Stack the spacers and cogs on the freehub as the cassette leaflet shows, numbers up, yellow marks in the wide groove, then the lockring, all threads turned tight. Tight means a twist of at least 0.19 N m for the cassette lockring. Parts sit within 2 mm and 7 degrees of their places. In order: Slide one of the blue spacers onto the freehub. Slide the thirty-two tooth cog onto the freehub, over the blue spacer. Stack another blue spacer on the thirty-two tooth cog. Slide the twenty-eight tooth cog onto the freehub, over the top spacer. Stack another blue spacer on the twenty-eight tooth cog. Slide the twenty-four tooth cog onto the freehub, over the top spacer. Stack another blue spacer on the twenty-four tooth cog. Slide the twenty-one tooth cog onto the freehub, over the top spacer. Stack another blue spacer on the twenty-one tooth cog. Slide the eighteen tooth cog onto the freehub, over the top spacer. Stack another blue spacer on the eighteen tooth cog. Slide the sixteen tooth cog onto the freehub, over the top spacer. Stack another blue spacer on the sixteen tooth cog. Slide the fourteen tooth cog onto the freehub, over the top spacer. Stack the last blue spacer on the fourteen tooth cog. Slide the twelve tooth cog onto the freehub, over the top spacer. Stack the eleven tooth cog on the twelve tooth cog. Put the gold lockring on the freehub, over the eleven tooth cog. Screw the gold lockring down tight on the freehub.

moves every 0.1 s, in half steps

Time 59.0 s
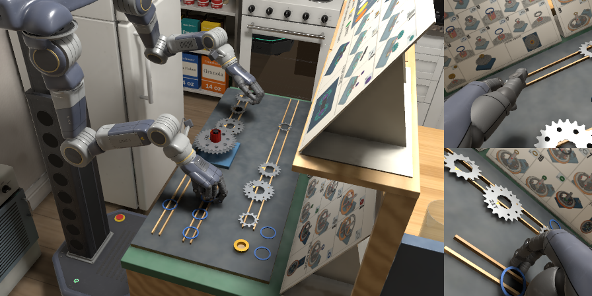C537 R499715483502600500595498469037t515520624i524572626m506572625r490540565l479539559e407696513 L527700581496596471405505529000t564404579i523419605m505415611r487422606l468432591e449684652

R498498500t501509499i499496499m500495499r500500497
R498486502r500500497l501501498
R499472506i500495499l500500498
R500464528t500509498r500500497l500500498
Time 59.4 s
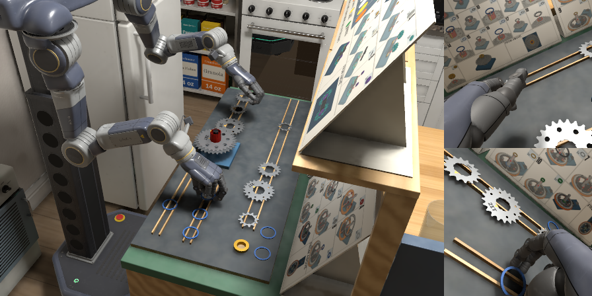C537 R499712484502600500595498469036t515521625i523571625m506571625r490540562l479540555e408696513 L527700581496596471405505529000t564404579i523419605m505415611r487422606l468432591e449684652

R503460555t500510498r500500497l500500498
R506458575l500501498 L498500502
R507456588t500510498m500494498r500501497l500501498
R506456592t501511498i499495499l500501498
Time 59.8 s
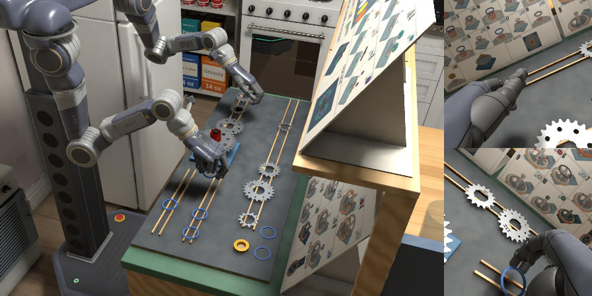C537 R501704497502600499595498469036t515521624i524571625m506572625r490540559l478540553e411696513 L527700582496596471405505529000t564404579i523419605m505415611r487422606l468432591e449684652

R507456590t501512498
R507458590r500501499l500501499
R508462592l500501499
R508474594
